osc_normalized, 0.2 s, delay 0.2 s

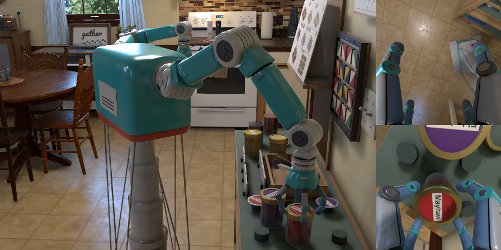R 125 -750 105, 0 -1 -100, 82 -57 1, 78, tips 0 -46 123, 45 0 123, 0 46 123, -46 0 123. L 390 341 256, 0 0 -100, 53 -85 0, 126, tips 0 73 123, 73 0 123, 0 -73 123, -73 0 123. Base. Camera -612 -1466 687, 46 83 -32, 87 -50 -2

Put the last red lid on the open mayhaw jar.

[0.000, 0.004, 0.016, 0.000, 0.000, 0.000, -0.30, 0.000, 0.000, 0.000, 0.000, 0.000, 0.000, 0.000, 0.000, 0.000, 0.000, 0.000, 0.000, 0.000, 0.000, 0.000, 0.000, 0.000, 0.000, -1.00, 0.000, 0.000, 0.000, 0.000, 0.000, 0.000, 0.000, 0.000, 0.000, 0.000, 0.000, 0.000, 0.000, 0.000, 0.000]
